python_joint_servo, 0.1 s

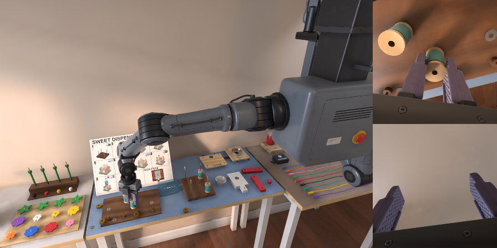R joints -10 6 1 138 -2 -20 -23, 513 -245 472, 95 6 30, 10 87 -49, 94. L joints 64 87 -108 71 -47 12 -129, 259 712 53, -1 0 -100, -47 -89 0, 27. Torso joints 506. Base. Camera -555 608 845, 88 -19 -44, -22 -98 -2
right.servo_j([-0.173, 0.102, 0.019, 2.411, -0.035, -0.352, -0.407])
right.gripper.move(0.094)
left.servo_j([1.113, 1.527, -1.891, 1.236, -0.821, 0.208, -2.258])
left.gripper.move(0.027)
torso.move(0.506)
base.move(0.000, 0.000, 0.000)

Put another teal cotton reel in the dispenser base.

left.servo_j([1.165, 1.600, -1.827, 1.319, -0.929, 0.159, -2.282])
left.gripper.move(0.018)
